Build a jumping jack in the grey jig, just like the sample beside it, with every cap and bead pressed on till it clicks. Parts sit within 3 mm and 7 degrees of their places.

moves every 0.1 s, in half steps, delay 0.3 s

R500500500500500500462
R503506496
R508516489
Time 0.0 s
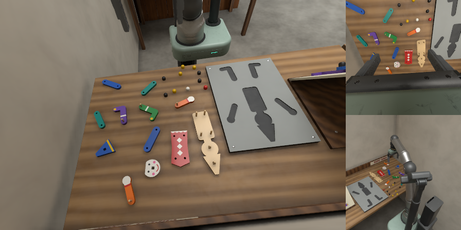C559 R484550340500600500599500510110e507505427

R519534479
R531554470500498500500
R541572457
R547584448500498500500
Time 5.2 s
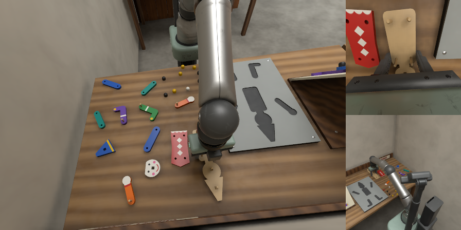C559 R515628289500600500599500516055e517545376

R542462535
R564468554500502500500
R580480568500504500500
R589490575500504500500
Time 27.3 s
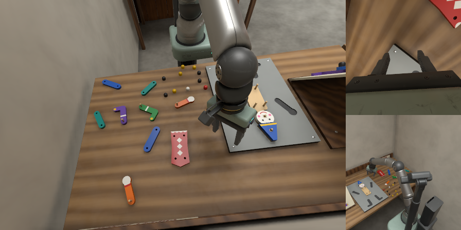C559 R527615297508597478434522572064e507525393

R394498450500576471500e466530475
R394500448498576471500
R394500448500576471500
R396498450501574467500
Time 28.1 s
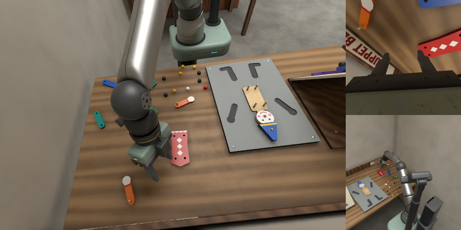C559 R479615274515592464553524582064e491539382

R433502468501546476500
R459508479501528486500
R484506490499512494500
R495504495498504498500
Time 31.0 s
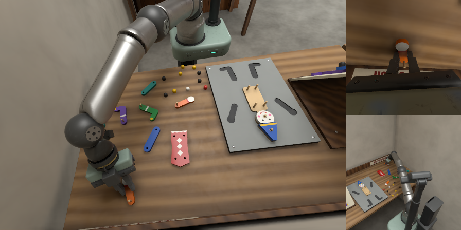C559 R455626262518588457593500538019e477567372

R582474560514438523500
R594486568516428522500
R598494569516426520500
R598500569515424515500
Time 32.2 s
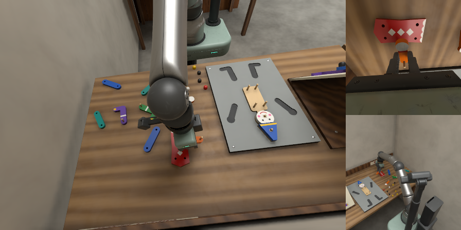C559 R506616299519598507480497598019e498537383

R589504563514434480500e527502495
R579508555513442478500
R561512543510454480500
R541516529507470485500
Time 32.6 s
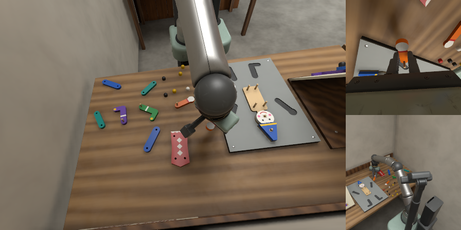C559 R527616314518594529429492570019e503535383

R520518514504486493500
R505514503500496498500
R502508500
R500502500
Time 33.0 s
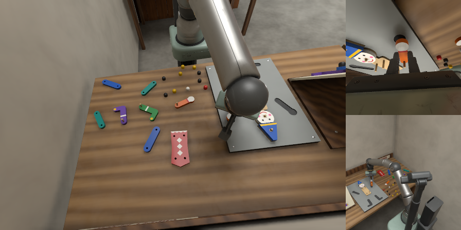C559 R541618324518589543408499540019e506537381

hold
hold
R500506500
R500514500
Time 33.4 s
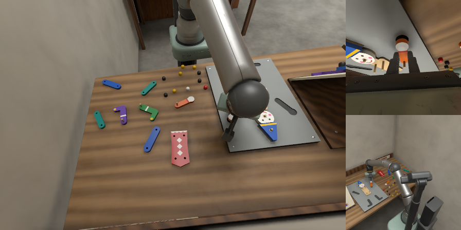C559 R542620325518588543407500538019e506538381

R500516500
R500514500
R500508500
hold
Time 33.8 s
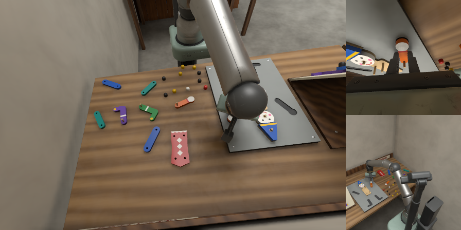C559 R542622325518588543408500538019e506538381

hold
R500500500500500500517
hold
hold
hold
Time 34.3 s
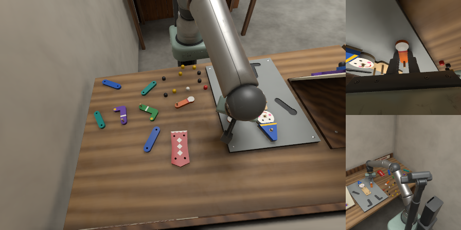C559 R542623325518588544408500538019e506539380

R500494500
R498482500
R483476505497508505500
R454478515491520514500
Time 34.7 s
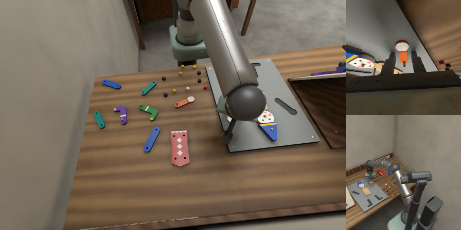C559 R542623325518588544408500538036e506539380

R424484523483532521500
R400490528478542526500
R389494532476548528500
R387494534472550527500
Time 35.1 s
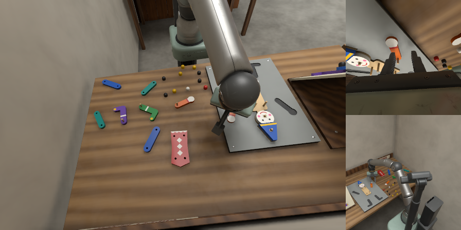C559 R535619327516592537412496548036e505533385

R395496532473546521500
R408496528476542516500
R428498520481532512500
R454498513488520508500
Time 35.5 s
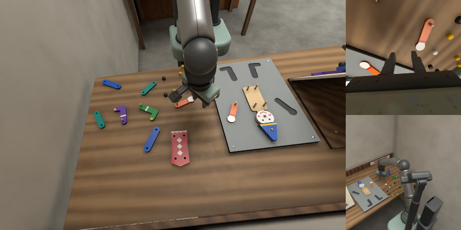C559 R510617334506599514437493577036e501517403

R476500507493512505500
hold
hold
hold
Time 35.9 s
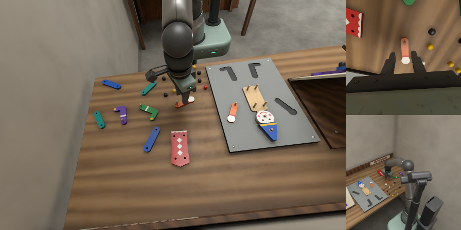C559 R497617338500600501456500590036e501511414

R500500500
R500504500
R500512500
R500524500
R500534500
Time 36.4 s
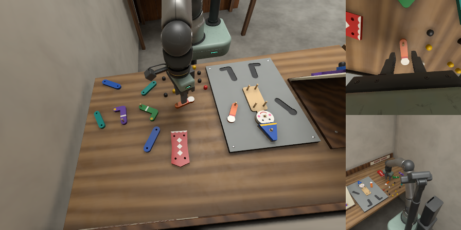C559 R496617338500600500457500590036e501510415

R500536502
R500530502
R502520500500500498500
R502514500
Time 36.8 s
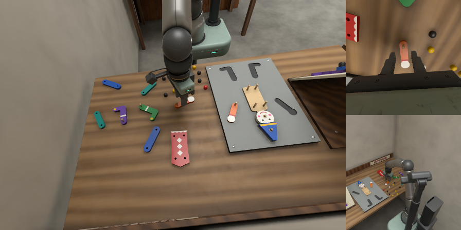C559 R496622338500600500456500590036e500512413

R500508500
hold
hold
R500500500500500500464
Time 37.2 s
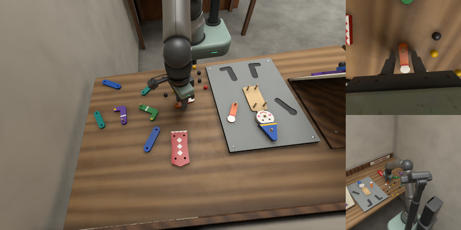C559 R496627338501600500456500590036e499513410

hold
hold
hold
R500498500
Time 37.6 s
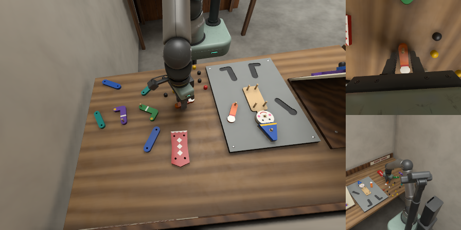C559 R496627338501600500456500590031e499513410

R500488500
R502474500500502500500
R508452500500504500500
R523436499500510500500
R550436496502524500500
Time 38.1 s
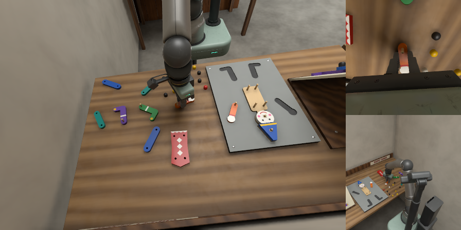C559 R496626339501600500457500590019e499513411

R577448493502536500500
R600470492500544500500
R610488492500550500500
R615498489500552500500
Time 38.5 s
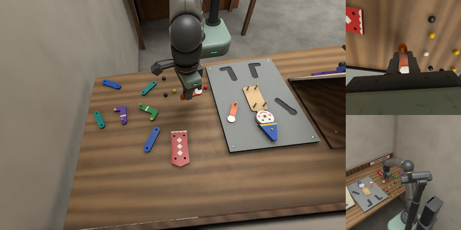C559 R505613338500600500469500595019e503510416

R616500491500554500500
R616500491500554500500
R616502491500554500500
R614500491498554500500
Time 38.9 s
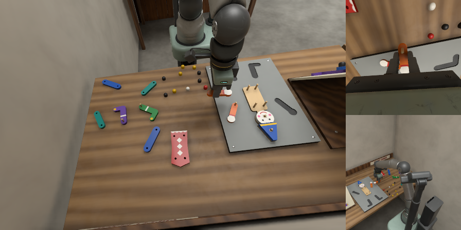C559 R529610336500600500507500600019e512510415

R614500491498552500500
R614502491500552498500
R612504490500554498500
R604514493498548500500e563530480
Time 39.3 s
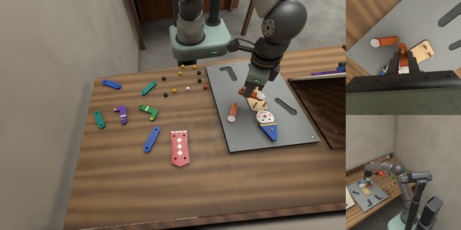C559 R555610334500600500547501588019e522513411

R589526494498540500500e561532482
R562538494500528498500
R533544497500518498500
R513538499
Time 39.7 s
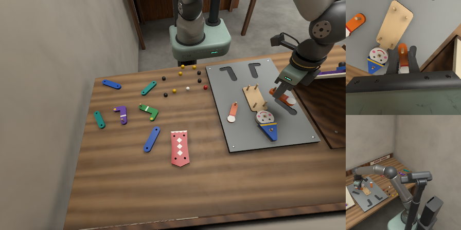C559 R579612333500600500576501565019e535519406

R504524499
R500510500
hold
hold
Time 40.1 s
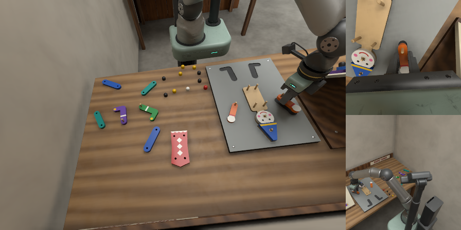C559 R586621332500600500583500555019e542524402

hold
R500508500
R500516500
R500516500
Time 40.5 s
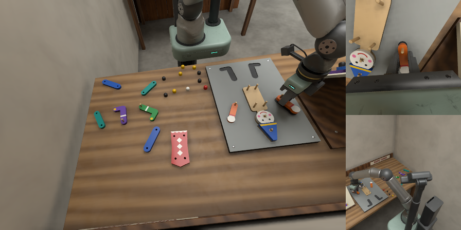C559 R586621332500600500583500556019e543524402

R500512500
R500508500
hold
hold
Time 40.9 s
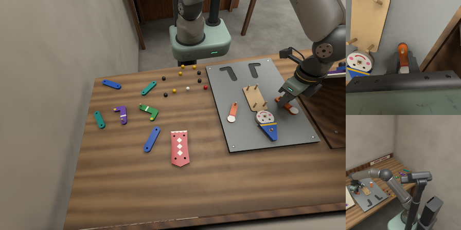C559 R586624332500600500583500556019e543525401

R498502500500502500519
hold
hold
hold
R500492500
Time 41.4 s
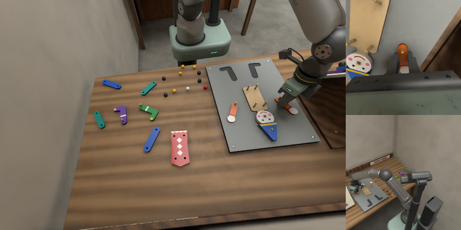C559 R586625332500600500583500555030e543525401

R500480500
R492464500
R478448499
R449446498500504500500
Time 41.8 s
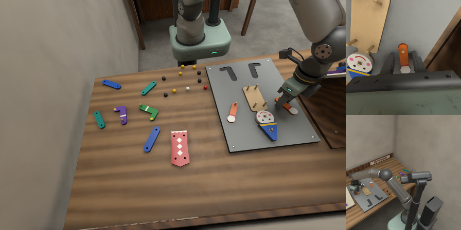C559 R586624332500600500584500555038e543525401

R417460497500506500500
R394478499500508500500
R384490501500508500500
R382498500500508500500
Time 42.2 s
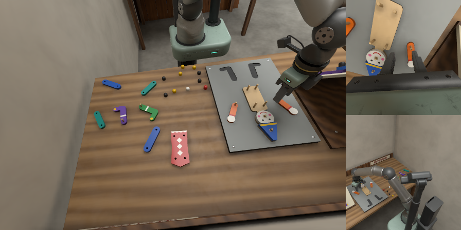C559 R578613332500600499585500553038e539521405

R380500498500510500500
R380500498502510502500
R382500498502508502500
R380500498500508500500
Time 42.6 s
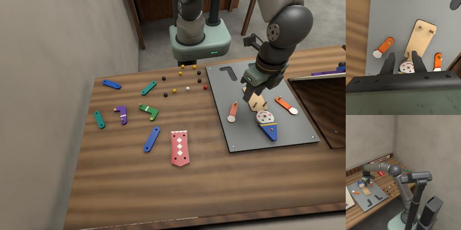C559 R555611332501600499587500549038e527515410

R380500498500508500500
R382500500500510500500
R382500498500510500500
R382500498500508500500
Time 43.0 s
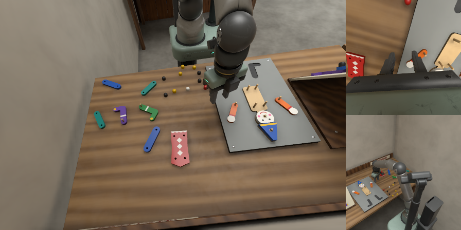C559 R525611331500600499591500542038e518512412

R380502498502508502500
R382500498502508502500
R382500498500508500500
R380500498500510500500
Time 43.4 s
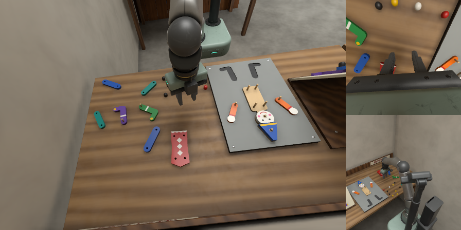C559 R498611330501600500594500535038e510512411

R382500498500510500500
R382500498500508500500
R380502498500508502500
R390508500500508502500
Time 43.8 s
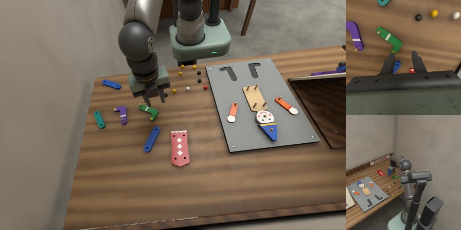C559 R471611330500600500596500529038e501515407

R408516499500508500500
R435524499
R467526499
R490518500
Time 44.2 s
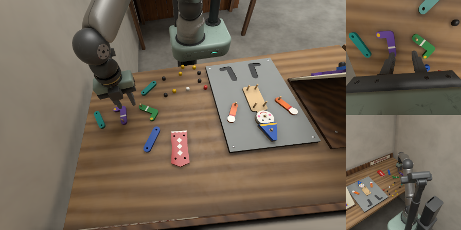C559 R449612329500600500597500524038e491520402

R500510500500502502500
hold
hold
hold
